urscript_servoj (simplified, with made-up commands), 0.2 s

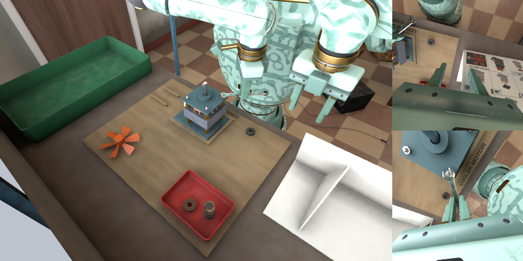R joints 119 -4 -92 110 -107 99 130, 316 82 943, 0 0 -100, -74 -67 0, 10. L joints 150 66 -114 137 151 -109 103, 351 260 1012, 1 0 -100, -1 100 0, 52. Torso joints 226. Base. Camera 777 320 1375, -47 -44 -76, -66 75 -3
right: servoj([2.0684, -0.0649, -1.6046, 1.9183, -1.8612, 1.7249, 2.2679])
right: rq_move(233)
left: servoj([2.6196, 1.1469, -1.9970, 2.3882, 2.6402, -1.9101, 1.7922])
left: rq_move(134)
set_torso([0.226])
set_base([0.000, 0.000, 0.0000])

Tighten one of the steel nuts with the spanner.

right: servoj([2.0522, -0.0782, -1.6019, 1.8510, -1.8890, 1.7512, 2.5063])
right: rq_move(255)
left: servoj([2.6185, 1.1451, -1.9970, 2.3867, 2.6395, -1.9093, 1.7916])
set_base([0.000, 0.000, -0.0003])
